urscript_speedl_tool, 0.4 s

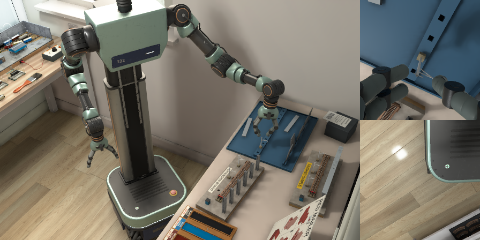R -455 1469 1468, 0 100 0, 89 0 46, 126, tips 0 -75 146, 12 74 147, -12 74 147. L 335 1249 1394, -10 99 -8, 99 9 -14, 24, tips 0 22 146, 12 -20 147, -12 -20 147. Base. Camera 2139, -3 64 77, 100 4 0

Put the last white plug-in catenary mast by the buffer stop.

speedl(in_tool([0.000, 0.000, 0.000, 0.00, 0.00, 0.00]), a=5) # right
rq_move(0) # right
set_thumb([0.000, 0.000, 0.000]) # right
set_index([0.000, 0.000, 0.000]) # right
set_middle([0.000, 0.000, 0.000]) # right
speedl(in_tool([0.004, 0.008, 0.131, 0.00, 0.00, 0.00]), a=5) # left
rq_move(206) # left
set_thumb([0.000, 0.000, 0.000]) # left
set_index([0.000, 0.000, 0.000]) # left
set_middle([0.000, 0.000, 0.000]) # left
set_base([0.000, 0.000, 0.000])
